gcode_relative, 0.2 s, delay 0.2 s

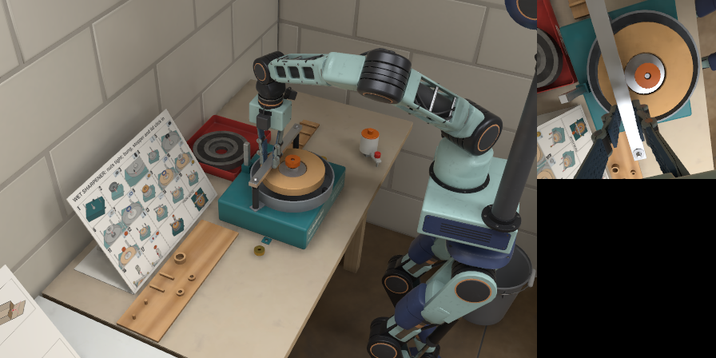R 519 53 972, 1 -1 -100, -99 12 -1, 23. Base. Camera 90 1328 2032, 25 -72 -64, -95 -33 1

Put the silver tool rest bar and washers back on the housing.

G91 G1 X0.2 Y0.3 Z-5.3 A0.0 B0.0 C0.0 S0.0
